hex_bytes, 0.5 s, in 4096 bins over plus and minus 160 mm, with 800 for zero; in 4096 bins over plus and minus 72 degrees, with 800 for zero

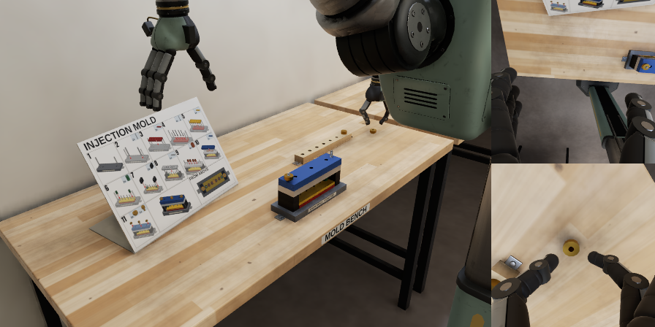R 484 604 1542, -1 100 -1, 100 1 5, 35, tips 0 -27 144, 23 102 129, 0 26 147, -23 103 129. L -137 242 816, 0 100 0, 73 0 69, 126, tips 0 76 145, 23 -74 147, 0 -74 147, -23 -74 147. Base. Camera 655, -2 45 89, 100 4 0

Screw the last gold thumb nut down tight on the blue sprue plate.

80180C8608057FF7FAB858008008008008008008008008008008008007F87FD7FE800800800000800800800800800800800800800800800800800800800
